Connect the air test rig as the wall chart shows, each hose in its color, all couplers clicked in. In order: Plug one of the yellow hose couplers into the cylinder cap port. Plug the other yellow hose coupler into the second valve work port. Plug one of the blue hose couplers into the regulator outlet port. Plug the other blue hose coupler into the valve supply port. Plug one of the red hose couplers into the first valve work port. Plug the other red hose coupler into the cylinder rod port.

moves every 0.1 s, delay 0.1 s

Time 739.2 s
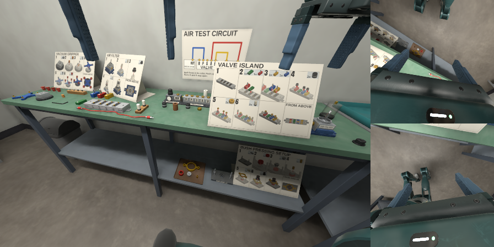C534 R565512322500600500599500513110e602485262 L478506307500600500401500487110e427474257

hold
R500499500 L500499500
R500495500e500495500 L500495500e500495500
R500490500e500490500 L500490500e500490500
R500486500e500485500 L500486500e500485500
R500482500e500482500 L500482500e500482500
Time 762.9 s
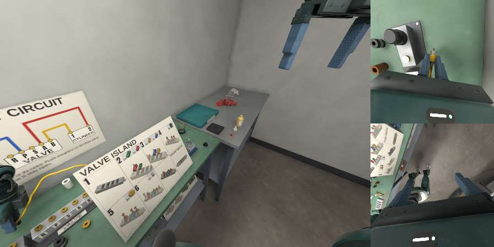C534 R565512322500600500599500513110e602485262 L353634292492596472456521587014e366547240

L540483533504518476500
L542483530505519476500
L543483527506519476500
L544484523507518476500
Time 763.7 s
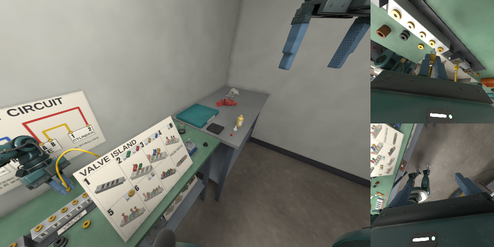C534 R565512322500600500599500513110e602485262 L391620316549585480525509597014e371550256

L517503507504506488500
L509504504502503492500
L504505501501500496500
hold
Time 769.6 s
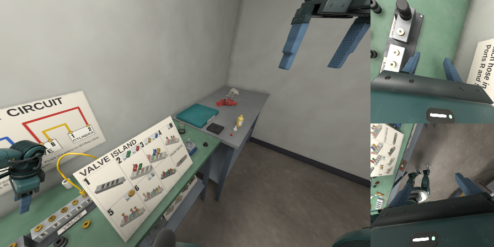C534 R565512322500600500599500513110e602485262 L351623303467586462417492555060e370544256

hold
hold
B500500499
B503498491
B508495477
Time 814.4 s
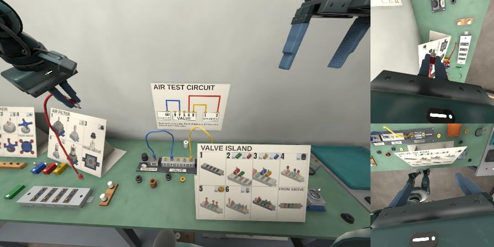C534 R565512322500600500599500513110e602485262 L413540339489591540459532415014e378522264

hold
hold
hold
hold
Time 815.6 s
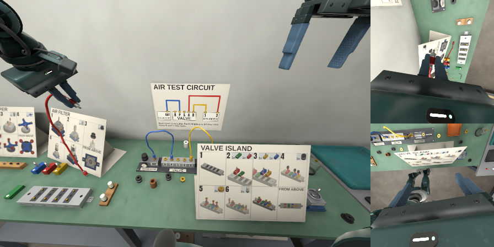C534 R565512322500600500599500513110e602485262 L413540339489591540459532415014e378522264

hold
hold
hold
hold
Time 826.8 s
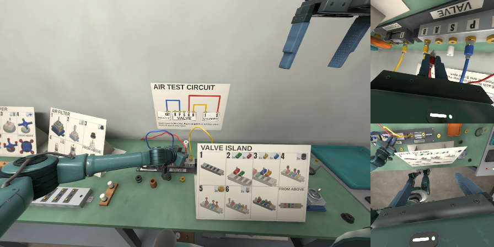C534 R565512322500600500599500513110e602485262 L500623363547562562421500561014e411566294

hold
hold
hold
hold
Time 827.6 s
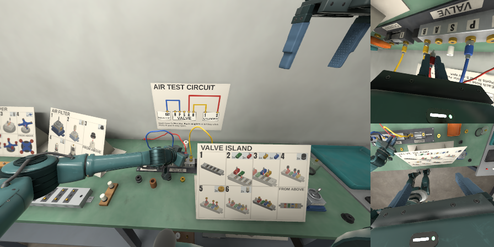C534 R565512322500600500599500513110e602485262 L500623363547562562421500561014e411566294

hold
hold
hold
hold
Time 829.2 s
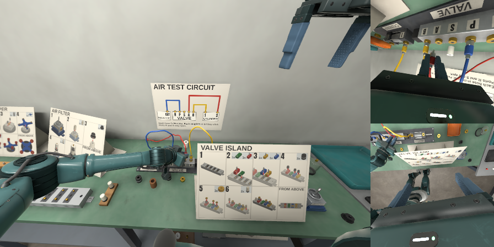C534 R565512322500600500599500513110e602485262 L500623363547562562421500561014e411566294

hold
hold
L499501501
L497503503
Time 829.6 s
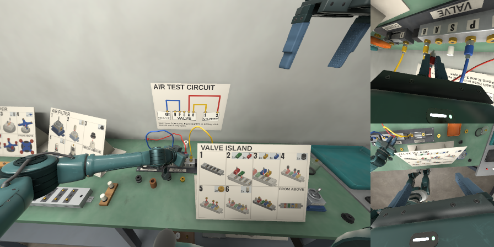C534 R565512322500600500599500513110e602485262 L500623363547562562421500561014e411566294

L496505504
L497505503
L498505502
L499505501
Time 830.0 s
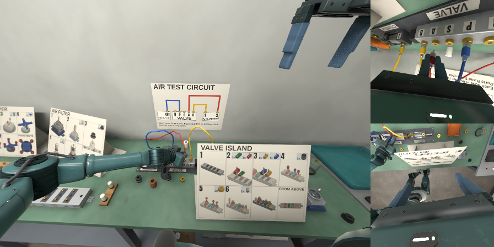C534 R565512322500600500599500513110e602485262 L498625365547562562421500561014e411567294

L500505500
L500506500
L500506500
L500506500
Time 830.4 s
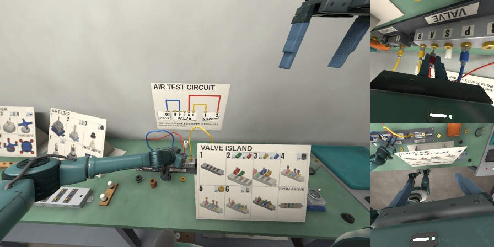C534 R565512322500600500599500513110e602485262 L498627365547562562421500561014e412568294

L500507500
L499508500499500501500
L499508499
hold
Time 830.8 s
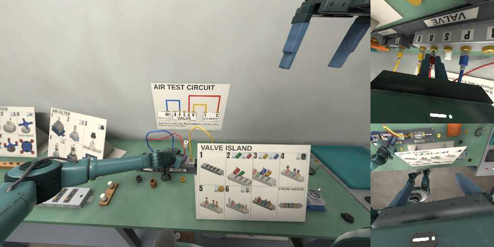C533 R565512322500600500599500513110e602485262 L498629365548562562421500561014e412569294

hold
hold
L498513498
L497520497498500502500
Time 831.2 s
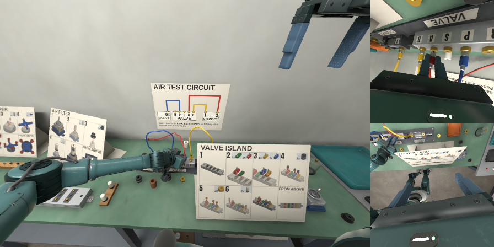C533 R565512322500600500599500513110e602485262 L498629365548562563421499561014e412570294

L496523497
L496522497496500503500
L496522496
L496520497
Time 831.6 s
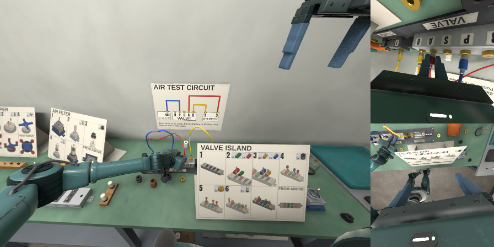C533 R565512322500600500599500513110e602485263 L498631366548560563421499561014e412572293

L498512498496499502500
L499502499497499501500
L500498500498500501500
L501496500
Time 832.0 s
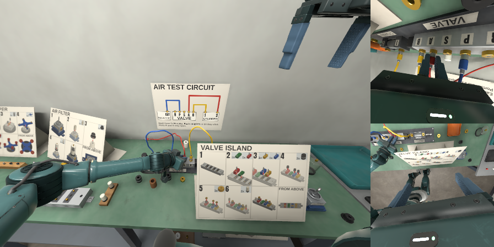C534 R565512322500600500599500513110e602485262 L498630365548561563421500561014e412571293

L501495500
hold
L500495500501500499500
hold
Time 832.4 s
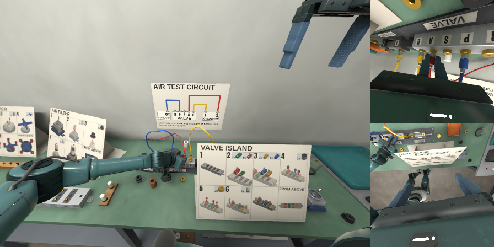C534 R565512322500600500599500513110e602485262 L498630365547563562421499561014e413569293

hold
L500496500501500499510
hold
hold
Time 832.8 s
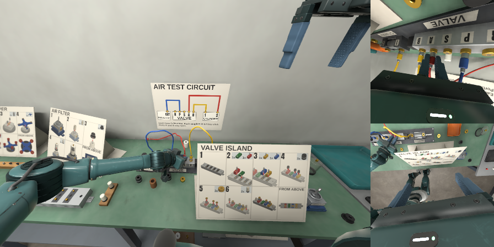C534 R565512322500600500599500513110e602485262 L499629365548562562421500561019e413569294

hold
hold
L498501497498498500500
L495500494496496500500
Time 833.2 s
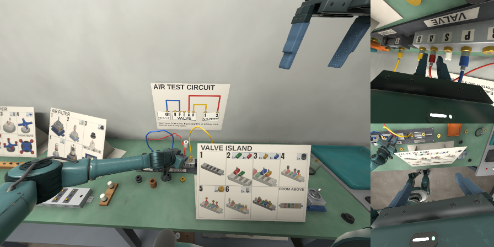C534 R565512322500600500599500513110e602485262 L498629365548562562421500561024e412569293

L492493490494492498500
L490486487492487495500
L489477486488481491500
L489469488486476487516
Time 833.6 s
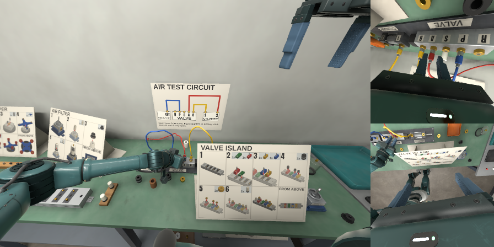C534 R565512322500600500599500513110e602485262 L495626361543565562414508550024e409569292

L492461492485473483500
L494457495484470480500
L497454498483469478500e500491503
L498453501483469476500
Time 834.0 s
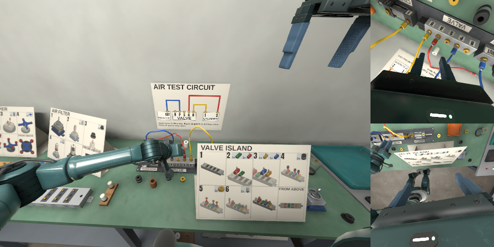C534 R565512322500600500599500513110e602485262 L491609357534570563408538508040e405568290

L499454502484469476500
L498459503484468476500
L497466507485468476500
L496474511485468476500
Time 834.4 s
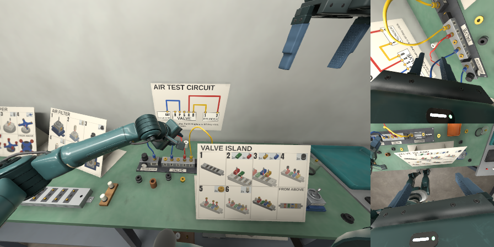C534 R565512322500600500599500513110e602485262 L490590357531573560437564455040e407565292

L495483514486467476500
L494490517486466476500
L493494519487467476500
L492496520487467477500
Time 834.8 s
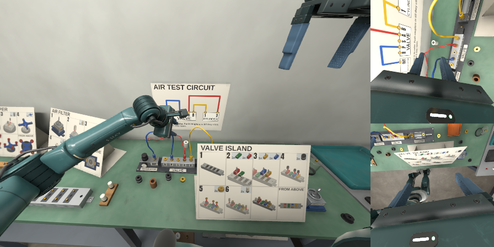C534 R565512322500600500599500513110e602485262 L488581363528576559495563422040e412566295

L491498520487466477500
L490500519488466477500
L488502519489465478500
L487504520489465478500
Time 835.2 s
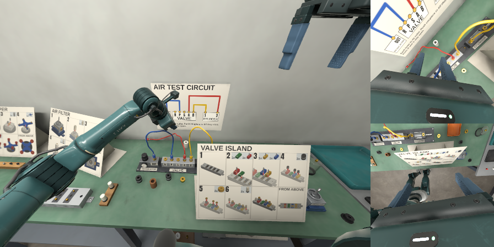C534 R565512322500600500599500513110e602485262 L484580372526577558555538425040e418569296

L486505520490465479500
L486506520490464479500e516506502
L486506519489464479500e517505502
L487506518490465479500
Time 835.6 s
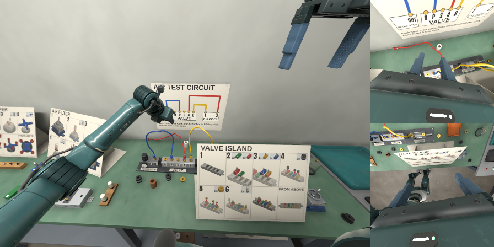C534 R565512322500600500599500513110e602485262 L478582381520579558593502464040e424572297

L488506518491465478500
L490506516491464478500e511496504
L492506515491464478500e508493504
L494506514492464477500e504491504
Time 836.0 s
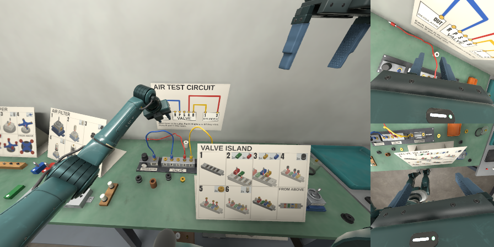C534 R565512322500600500599500513110e602485262 L472585389516582555590465527040e431570299

L495507513493464477500e505493503
L495506512493464478500e506493503
L496506511492465478500e508492504
L497506510492467478500e507492503
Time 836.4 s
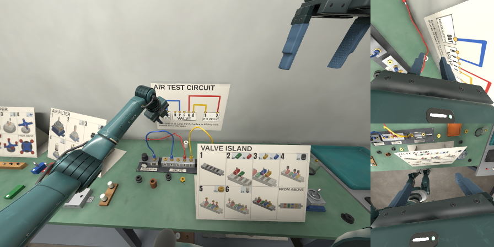C534 R565512322500600500599500513110e602485262 L470588394515583554552447567040e433568300

L499505508494473481500e504493503
L499504506495478485500
L500503503496485490500
L501501502498491494500
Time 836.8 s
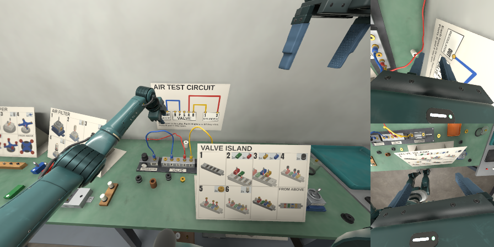C534 R565512322500600500599500513110e602485262 L469590398516584552503447585040e436565301

L501500501500496497500
hold
hold
hold
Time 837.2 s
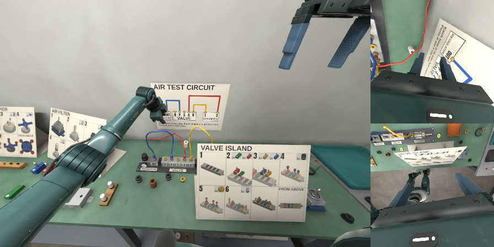C534 R565512322500600500599500513110e602485262 L470591398517584552493448585040e436565301

hold
L499500500 B500500499
L497500499 B500500498
L496500499 B500500497
L496500499500499500500 B500500496
L494500499 B500500495
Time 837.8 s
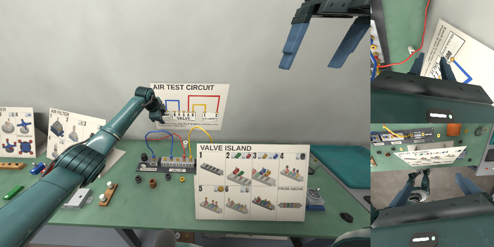C534 R565512322500600500599500513110e602485262 L468591398517584552493448585040e435565301

L492500499499499500500 B500500494
L491500498499498500500 B500500493
L490500498500498500500 B500501492
L489501498500498500500 B500501491
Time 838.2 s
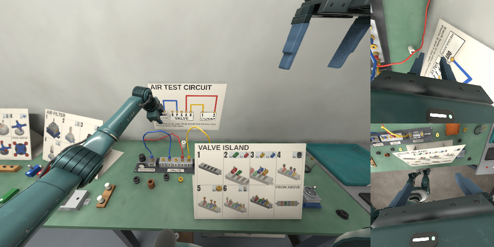C534 R565512322500600500599500513110e602485262 L465590397516584552491449585040e433566301

L488500497500498500500 B500500490
L487500497500498500500 B500500489
L486500497500498500500 B500500488
L484500496500497500500 B500500487
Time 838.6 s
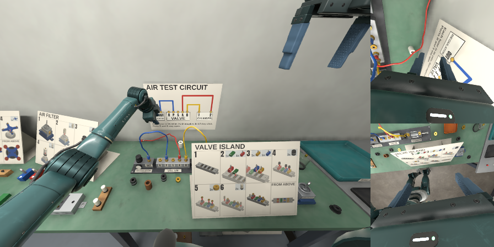C534 R565512322500600500599500513110e602485262 L460591396514584553489449585040e430568299

L483500495500497500500 B500500486
L482500495500497500500 B500501485
L481500495500497500500 B500501485
L480501494500497500500 B500500484
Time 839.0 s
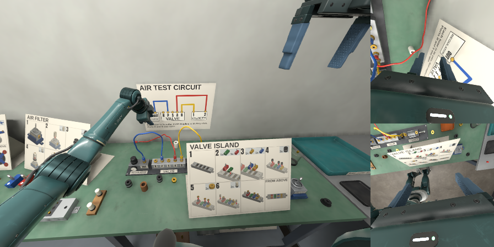C534 R565512322500600500599500513110e602485262 L452591394512584553485448584040e424570298

L480501494500496500500 B500500483
L480500494500496500500 B500501481
L478500492500496500500 B500501481
L476500491500496500500 B500500481
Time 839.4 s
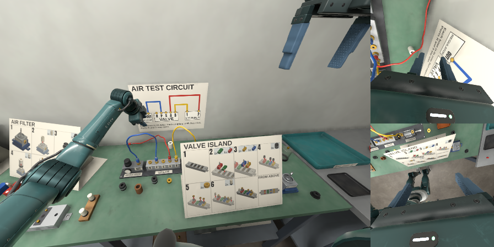C534 R565512322499600500599501513110e602485261 L442591391508584554479448583040e417573294

L476500492500496500500 B500500480
L477500491500496500500 B500500479
L476500490500496500500 B500501478
L475500489499496500500 B500501478
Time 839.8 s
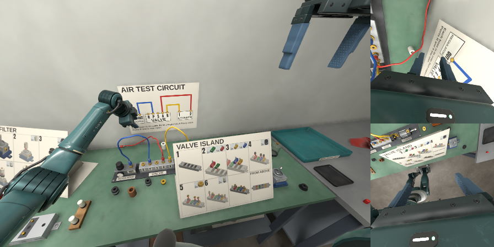C534 R565512322499600500599501513110e602485262 L433591388505584555475448582040e411575291

L475501488499496500500 B500501478
L475500488500495500500 B500500478
L474500488500495500500 B500500477
L474500487500495500500 B500501476
